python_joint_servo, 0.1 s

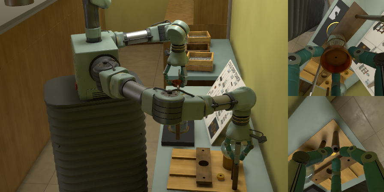R joints 98 73 -104 90 -118 100 -14, 453 -511 149, 0 1 -100, -100 0 0, 16, tips 0 -16 147, 14 8 146, -13 8 146. L joints 92 6 -74 107 -132 133 99, 383 -45 269, -1 1 -100, 69 73 0, 52, tips 0 34 146, 29 -17 146, -30 -17 146. Torso joints 325. Base. Camera -118 -1537 933, 20 88 -42, 97 -24 -4
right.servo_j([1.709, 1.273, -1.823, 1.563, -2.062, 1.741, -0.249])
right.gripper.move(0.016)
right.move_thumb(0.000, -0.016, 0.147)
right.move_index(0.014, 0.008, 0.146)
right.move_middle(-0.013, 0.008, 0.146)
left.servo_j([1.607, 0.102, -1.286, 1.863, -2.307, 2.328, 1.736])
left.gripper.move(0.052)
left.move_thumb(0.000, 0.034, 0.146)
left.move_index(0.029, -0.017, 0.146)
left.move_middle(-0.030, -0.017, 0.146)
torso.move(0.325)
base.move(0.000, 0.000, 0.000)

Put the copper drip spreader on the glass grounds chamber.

right.servo_j([1.703, 1.274, -1.824, 1.557, -2.063, 1.732, -0.257])
left.servo_j([1.573, 0.094, -1.309, 1.858, -2.336, 2.297, 1.747])
left.gripper.move(0.037)
left.move_thumb(0.000, 0.023, 0.143)
left.move_index(0.015, -0.009, 0.141)
left.move_middle(-0.016, -0.010, 0.141)
